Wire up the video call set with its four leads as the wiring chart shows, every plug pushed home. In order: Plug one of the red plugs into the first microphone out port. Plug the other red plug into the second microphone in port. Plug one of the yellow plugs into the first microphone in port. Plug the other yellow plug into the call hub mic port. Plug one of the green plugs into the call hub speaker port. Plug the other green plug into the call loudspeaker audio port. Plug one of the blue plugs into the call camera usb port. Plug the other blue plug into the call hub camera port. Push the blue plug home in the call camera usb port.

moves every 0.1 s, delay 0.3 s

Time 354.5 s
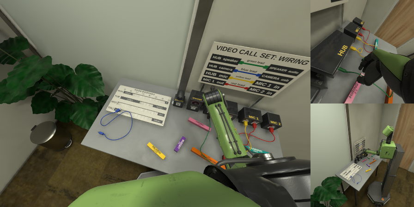C556 R583667336486598516590519462020t515529624i524564625m506564625r490540566e579624265 E491557

hold
hold
hold
hold
hold
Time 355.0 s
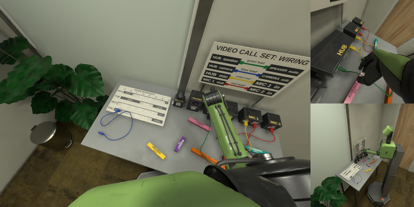C556 R583667336486598516590519462020t515529624i524564625m506564625r490540566e578624265 E491557

hold
R495491494506498499500t500499500i500502500m500502500
R489484488511498499500
R483491483511504502500
R481503482507509504500t500499500
R487505489503507503500
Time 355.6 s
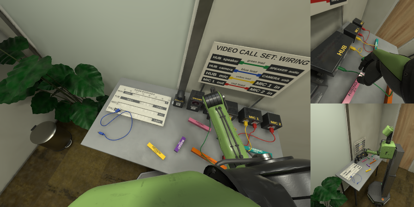C557 R581664333486596524591522465022t515529624i524565625m506565625r490540566e580625260 E491557

hold
R499501501
hold
hold
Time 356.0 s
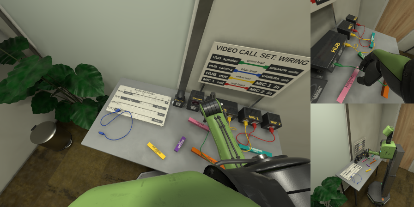C556 R576664329485594531587527459023t515528624i524566625m506566625r490540566e578626254 E491557

hold
R499500500
R499500500
hold
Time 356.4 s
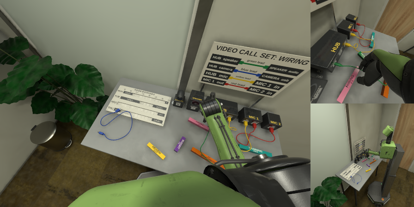C556 R576664329485594531587528459023t515528624i524566625m506566625r490540566e578626255 E491557

hold
R500498500
R500492500e500492500
R500484500e500483500
R500477500e500478500
R500473500e501478501
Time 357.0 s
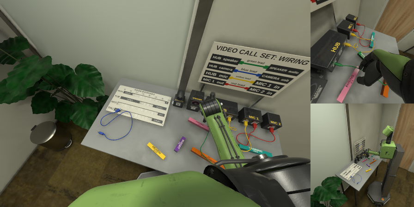C556 R576664329485594531587527459023t515528624i524566625m506566625r490540566e578626254 E491557

R500475500e500479501
R500478500e500479500
R500479500e500479500
R500479500e500479500
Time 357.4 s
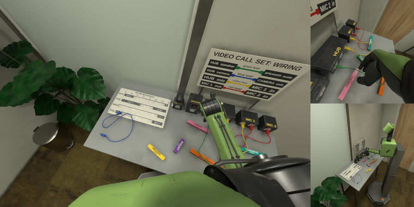C556 R576663329485594531587527459023t515528624i524566625m506566625r490540566e578626255 E491557

R500483500e499480499
R500492500e499486498
Re499494499
hold
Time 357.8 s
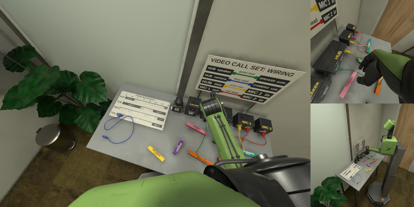C556 R576663329485594531587527459023t515528624i524566625m506566625r490540566e578626255 E491557

hold
hold
hold
B500500495
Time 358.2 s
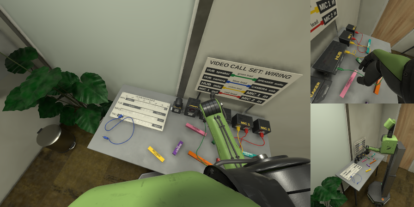C556 R576664329485594531587528459023t515528624i524566625m506566625r490540566e578626254 E491557

B500500485
B500500471
B500500457
B500500445
R500500498 B500500437
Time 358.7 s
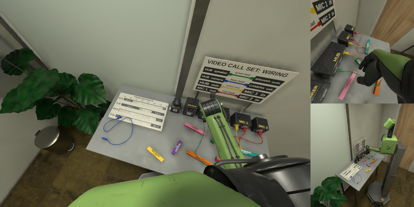C556 R576664329485594531587527459023t515528624i524566625m506566625r490540566e578626254 E491557

B500500430
B500500427
R500499500 B500500425
B500500426
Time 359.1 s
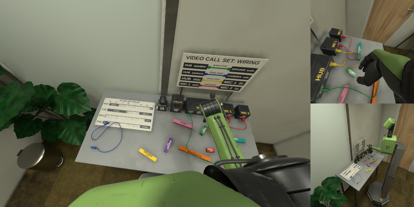C556 R576664329485594531587527459023t515528624i524566625m506566625r490540566e578626254 E491557

B500500430
B500500438
B500500447
B500500458
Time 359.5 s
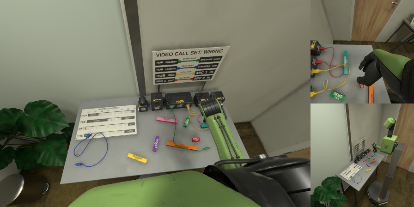C556 R576664329485594531587527459023t515528624i524566625m506566625r490540566e578626254 E491557

B500500471
R499500501 B500500484
hold
hold
